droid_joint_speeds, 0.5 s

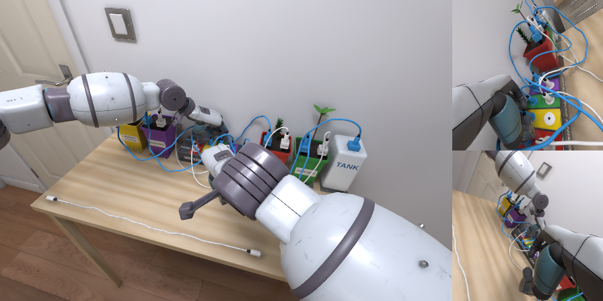R joints 125 68 -79 128 65 -57 32, 694 -191 165, 24 3 -97, 81 55 22, 13, tips 24 34 133, 26 82 135, 9 54 93. L joints 132 16 -104 61 105 -41 -19, 986 -75 68, 16 2 -99, -53 85 -7, 8, tips 24 -38 133, 26 -78 135, 9 -55 91. Torso joints 283. Base. Camera 357 -289 578, 74 18 -65, 25 -97 2

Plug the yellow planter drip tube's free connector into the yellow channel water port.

[0.02, -0.21, 0.02, 0.04, -0.21, -0.15, 0.40, 0.89, 0.000, 0.000, 0.000, 0.000, 0.000, 0.000, 0.000, 0.000, 0.000, 0.38, 0.24, -0.11, 0.59, -0.11, -0.05, 0.53, 0.90, 0.001, -0.001, -0.002, 0.002, 0.002, -0.001, 0.000, 0.002, 0.000, -0.001, 0.000, 0.000, 0.000]
